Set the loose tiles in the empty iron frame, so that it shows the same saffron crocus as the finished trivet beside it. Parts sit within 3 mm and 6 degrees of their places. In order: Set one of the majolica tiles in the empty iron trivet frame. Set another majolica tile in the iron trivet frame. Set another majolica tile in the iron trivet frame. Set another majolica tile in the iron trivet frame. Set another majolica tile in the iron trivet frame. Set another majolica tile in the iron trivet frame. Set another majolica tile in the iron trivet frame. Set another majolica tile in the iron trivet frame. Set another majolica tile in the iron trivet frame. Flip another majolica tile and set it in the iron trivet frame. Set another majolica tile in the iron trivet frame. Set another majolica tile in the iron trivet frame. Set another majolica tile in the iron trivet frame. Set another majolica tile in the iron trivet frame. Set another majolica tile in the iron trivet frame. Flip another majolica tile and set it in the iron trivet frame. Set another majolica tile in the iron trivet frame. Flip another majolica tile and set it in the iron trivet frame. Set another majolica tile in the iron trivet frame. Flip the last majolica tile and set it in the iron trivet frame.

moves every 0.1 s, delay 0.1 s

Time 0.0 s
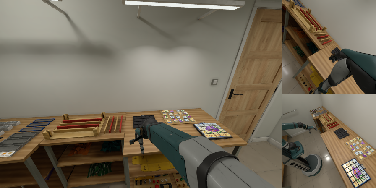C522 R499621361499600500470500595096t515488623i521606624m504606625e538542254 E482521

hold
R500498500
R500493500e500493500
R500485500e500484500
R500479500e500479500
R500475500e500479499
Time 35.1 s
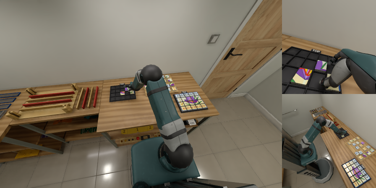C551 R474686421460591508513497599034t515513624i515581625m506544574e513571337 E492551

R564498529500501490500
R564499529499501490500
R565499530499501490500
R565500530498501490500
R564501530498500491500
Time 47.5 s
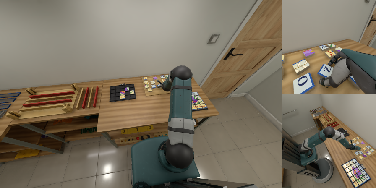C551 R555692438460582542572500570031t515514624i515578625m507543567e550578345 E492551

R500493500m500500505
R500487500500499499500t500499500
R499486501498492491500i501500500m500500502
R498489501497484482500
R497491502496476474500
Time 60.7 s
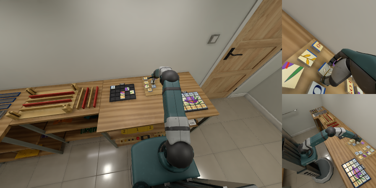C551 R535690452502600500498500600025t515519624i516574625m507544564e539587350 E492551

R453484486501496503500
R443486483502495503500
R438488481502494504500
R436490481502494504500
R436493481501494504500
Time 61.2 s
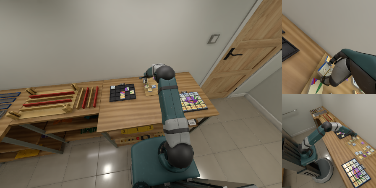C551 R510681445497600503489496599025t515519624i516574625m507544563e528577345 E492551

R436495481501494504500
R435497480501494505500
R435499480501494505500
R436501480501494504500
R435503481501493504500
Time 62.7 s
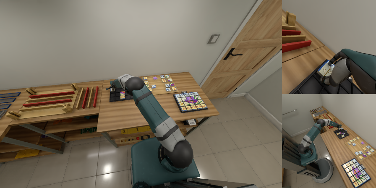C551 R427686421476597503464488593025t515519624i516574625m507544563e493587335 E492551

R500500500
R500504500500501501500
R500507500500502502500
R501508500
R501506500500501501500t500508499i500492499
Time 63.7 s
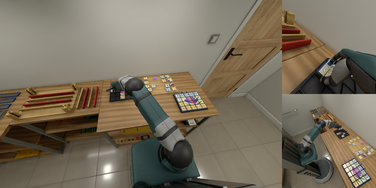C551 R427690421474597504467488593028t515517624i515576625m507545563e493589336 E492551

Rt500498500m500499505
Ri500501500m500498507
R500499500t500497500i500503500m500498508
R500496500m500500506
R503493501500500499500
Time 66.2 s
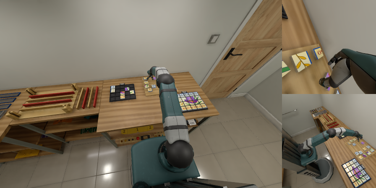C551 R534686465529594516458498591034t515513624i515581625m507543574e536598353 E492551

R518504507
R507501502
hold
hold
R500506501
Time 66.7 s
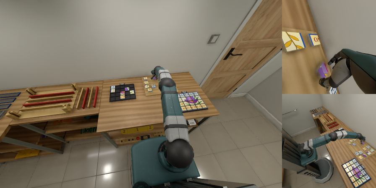C551 R543688469533593516457500590034t515513624i515581625m507543574e540605354 E492551

R500511501500499499500t500501500
R500510500t500505500i500495500m500500499
R500506500500500500500m499500500
Rt500512500i500488500
Rt500511500i500488500
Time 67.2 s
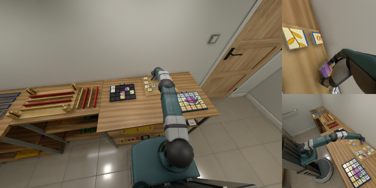C551 R543691469534593516457500590029t515516624i515577625m506543574e540608354 E492551

Rt500500501i500499500
Rt501502499i501496499m500500499
Rt501507498i502492498m501500497
R500499500t501510498i501490498
R500492500m500500497
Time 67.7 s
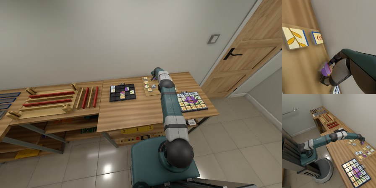C551 R543692469534593516457500590025t515519624i515574625m506543573e540609354 E492551

R499486499500501501500t501511498i501489498m500500497
R495485497499508508500m500500497
R490489495497517515500m500500497
R486491494495524521500
R484494492495528524500m500500497
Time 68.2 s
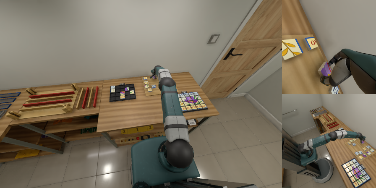C551 R541686468525596511468498595024t515519624i516573625m506543568e540603354 E492551

R486496493496525521500
R490500494497518515500m500500497
R494507497498510508500
R498512499
R499513500m500501499
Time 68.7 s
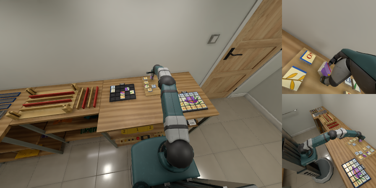C551 R533686464495600500506500600024t515519624i516573625m506543564e539601353 E492551

R500510500
R500508500
R501506500500502501500
R502504499501512509500
R503502498503523517500
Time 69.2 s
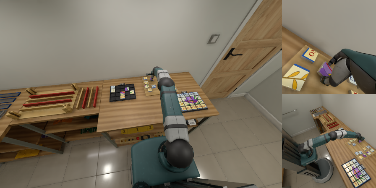C551 R533691465494600500507500600025t515519624i516573625m506544563e539604354 E492551

R504501498506528522500
R504501497509529524500
R504502496512527524500
R503503496513523522500t501508499i501492499m500501499
R502502497509514514500t500503500i500497500m500501500
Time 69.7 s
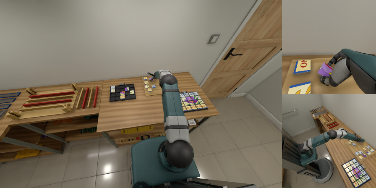C551 R534691464462589524553500585025t515519624i516573625m506544563e540596352 E492551

Rt500499500i500501500m500499500
Rt500497500i500503500m500499501
Rt500496500i500504500
hold
R500500500500500500500i500502500m500500503
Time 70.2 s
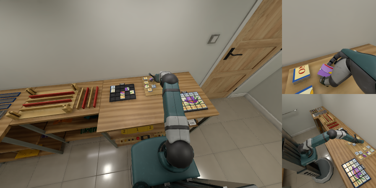C551 R534692464455582536563500578030t515516624i516577626m506544564e541595352 E492551

Rm500500506
R500499500t500498500i500503500m500500506
R500493500m500500506
R499486500500498498500t500499500i500501500m500500505
R499486501500491490500
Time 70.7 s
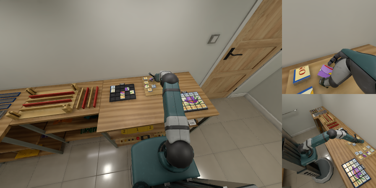C551 R534690464455582536562500578034t515513624i515581626m506544571e541594352 E492551

R498489501500483481500
R496491502501476473500m500500501
R495493501501471467500
R495496501501468464500
R495498501501468464500
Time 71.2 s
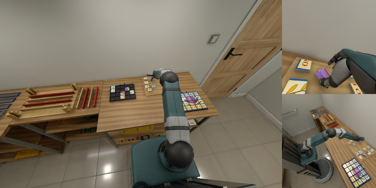C551 R534685464484596524522480595034t515513624i515580626m506544574e539591351 E492551

R494500500501468464500
R494502498501468464500
R495504498502468464500
R496507498502470466500
R496508498502475471500
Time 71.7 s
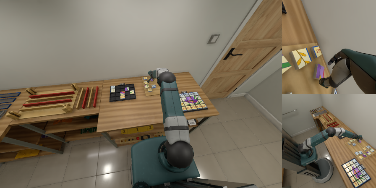C551 R533685464528591529459484590034t515513624i515580626m506544574e536591351 E492551

R497508498502482479500
R499505499501490489500
R500501500500497496500
hold
hold
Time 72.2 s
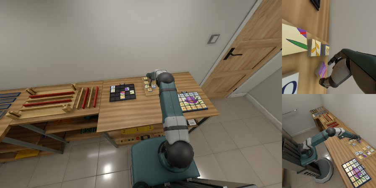C551 R532688464546578542432500573034t515513624i515580626m506544574e534593351 E492551

hold
R501505500499502502500i500501500
R501510499497503503500t500501500i500499500
R500510499t500505500i500495500m500500499
R500506500m499500500
Rt500512500i500488500m500500501
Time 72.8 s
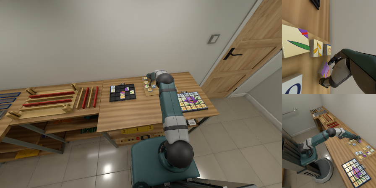C551 R533691463544581539434500575032t515514624i515579626m506544574e534595352 E492551

R500501500t500511500i500488500m500500501
Rt500500499i500498500
Rt501503499i501495498m500500499
Rt501508498i501491497m500500497
R501500500499502502500t501510499i501490498
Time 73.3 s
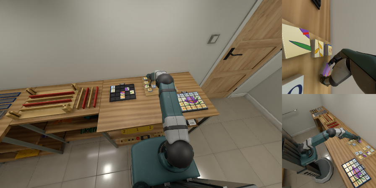C551 R532692464544581539434500575026t515518624i515574626m506544574e534595352 E492551

R501499502493510510500t501511498i501490498m500500497
R502498504487520519500m500500497
R503498504486526523500m500500497
R503498503488529524500m500500497
R503499503492531524500
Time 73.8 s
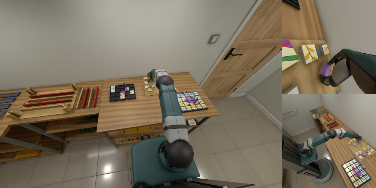C551 R533692464531594516455499589025t515519624i515574625m506544569e536600353 E492551

R504499502495533524500m500500497
R505499501498533524500
R505500499501533524500m500500497
R504501498504533524500
R504501498507531525500t501510499m500501498
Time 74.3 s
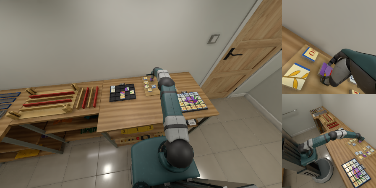C551 R533692464490599502513499599025t515519624i515574625m506544566e539603354 E492551

R504502497510529525500
R503501496511525523500
R502494497508515514500
R498487498503505505500
R484484493499498500500
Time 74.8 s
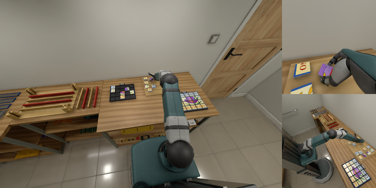C551 R534691463459586529557500582025t515519624i515574625m506545564e540595352 E492551

R468485485497493498500
R452487478496490497500
R441488474495488497500
R437491472495487496500
R436494472495486496500
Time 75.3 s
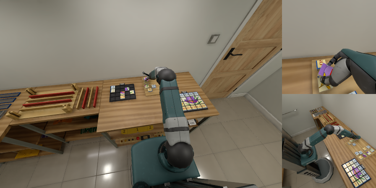C551 R515683455458589520546502589025t515519624i515573625m506545564e532583348 E492551

R435496471496486496500
R434498471496486496500
R435500471496486496500
R435502471496485496500
R435505471496485496500
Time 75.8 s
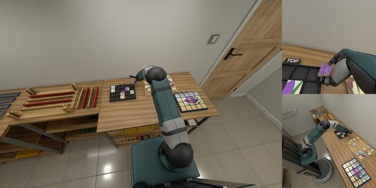C551 R485682441461592504525506597025t515519624i515573625m506545564e518578343 E492551

R437507472496486496500
R449508477497489497500
R463509483498492498500
R480506490499495499500
R492502496
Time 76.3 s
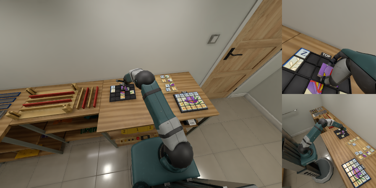C551 R454686426469594489500512599025t515519624i515573625m506545564e505581340 E492551

hold
hold
R499503500500498499500
R498507501500497498500
R499508501
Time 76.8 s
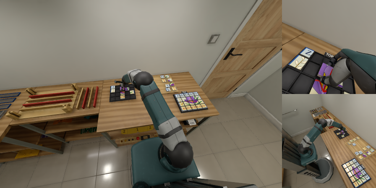C551 R452687425470595488498512599025t515519624i515573625m506545564e504582340 E492551

R500506500t501508499i501492499m500500499
R500504499t500503500i500497500
Rt500499500i500501500m500500501
Rt500497500i500503500m500500501
Rt500496500i500503500
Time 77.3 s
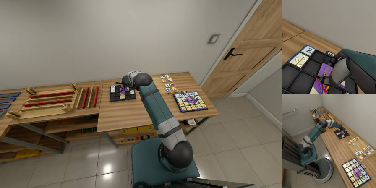C551 R451690425472595487496512599026t515518625i515575625m506545563e503585340 E492551

hold
Rm500499503
Ri500501500m500499506
R501499500t500498500i500503500m500499507
R501496500i500503500m500500506
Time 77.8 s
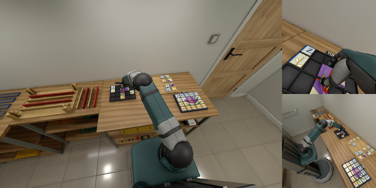C551 R451690425472595487496512599031t515515625i515577625m506544567e503585340 E492551

R503493501501499499500t500497500i500504500m500500504
R515493507503497497500i500503500m500500503
R530494514505496495500
R544495520507494493500
R553495523508492491500
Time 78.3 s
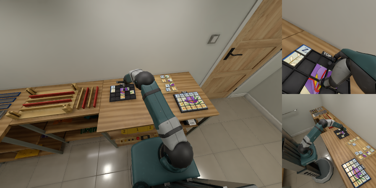C551 R458687428476596490493509599036t515512625i515582625m506543574e506582341 E492551

R557496524509492489500
R558497525509492489500
R558499525509492488500
R558499525508492488500
R558499525508493487500
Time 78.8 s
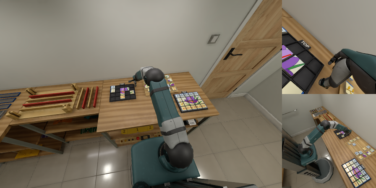C551 R485685440493600502480497598036t515512625i515582625m506543574e519581345 E492551

R558500525508493487500
R559501525507492486500
R559501525507492485500
R558501525507493485500
R558502525506493485500
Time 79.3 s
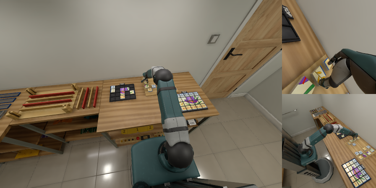C551 R519685455519597518463490592036t515512625i515582625m506543574e531585349 E492551

R558503525505493484500
R558504525505493483500
R557504525505493483500
R555505523505494484500
R545505519504495487500
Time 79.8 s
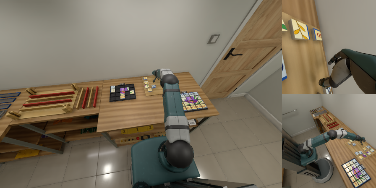C551 R550687469543585530449495586036t515512625i515582625m506543574e542598353 E492551

R532504514503496490500
R518502507
hold
hold
R500500500500500500500
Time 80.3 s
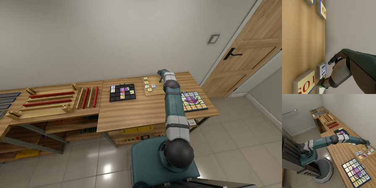C551 R565688475553577536444500583036t515512625i515582625m506543574e548609354 E492551

hold
hold
R500505500t501498500i500501500
R500511500t501501500i500499500
R500511501t500506500i500495500m500500499
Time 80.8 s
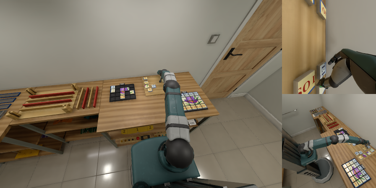C551 R565689475553577536444500583037t515511625i515582625m506543574e548610354 E492551

R500506501t500505500m500500501
Rt500511500i500488500
Rt500511500i500488500m500500501
Rt500500499i500499500
Rt501503499i501497499m500500498
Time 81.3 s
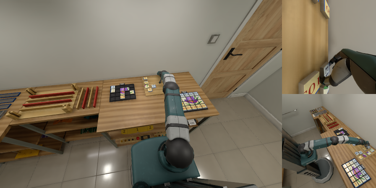C551 R565692475553577536444500583027t515517625i515576626m506543575e548613354 E492551

Rt501508498i501493498m500500497
R500499500t501510499i501491499m500500497
R500493500t500511499i501490499m500500497
R498486499500500501500m500500497
R487484495497504507500t500511498i501489498m500500497
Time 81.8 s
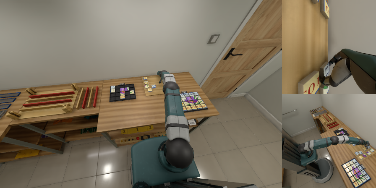C551 R565691475553577536444500583026t515518624i515575625m506543571e548612354 E492551

R473485491494508514500m500500497
R459488488490512520500
R452491486488515522500m500500497
R459495488490514519500
R470499491492511513500m500500497
